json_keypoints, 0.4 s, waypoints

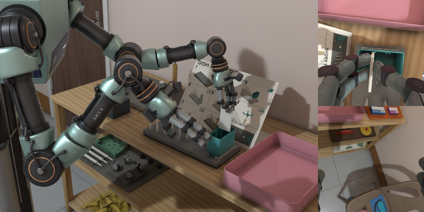R 505 -287 1112, 65 -9 -75, 41 -79 45, 126, tips 0 -75 146, 12 74 147, -12 74 147. L 702 148 991, 25 -15 -96, -66 -75 -6, 0, tips 0 9 145, 12 -7 147, -12 -7 147. Base. Camera 405 -1125 1606, 2 90 -43, 100 -2 1
{"right": {"points": [426.8, -275.4, 1202.1, 474.6, -228.9, 1078.5, 534.8, -344.4, 1144.5], "thumb": [0.0, -74.9, 145.6], "index": [11.5, 73.7, 146.7], "middle": [-11.5, 73.7, 146.7]}, "left": {"points": [671.2, 166.1, 1105.2, 695.2, 140.4, 990.0, 708.3, 155.5, 991.1], "thumb": [0.0, 9.0, 145.0], "index": [11.5, -6.9, 146.7], "middle": [-11.5, -7.0, 146.7]}, "base": [0.0, 0.0, 0.000]}

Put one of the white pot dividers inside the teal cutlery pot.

{"right": {"points": [426.8, -275.3, 1202.2, 474.6, -228.8, 1078.5, 534.8, -344.3, 1144.6], "index": [11.5, 73.6, 146.8], "middle": [-11.5, 73.6, 146.8]}, "left": {"points": [671.3, 165.7, 1096.7, 695.3, 140.1, 981.5, 708.5, 155.1, 982.6], "thumb": [0.0, -2.8, 139.7], "index": [11.5, 3.0, 142.5], "middle": [-11.5, 2.9, 142.5]}, "base": [-0.1, 0.2, 0.000]}
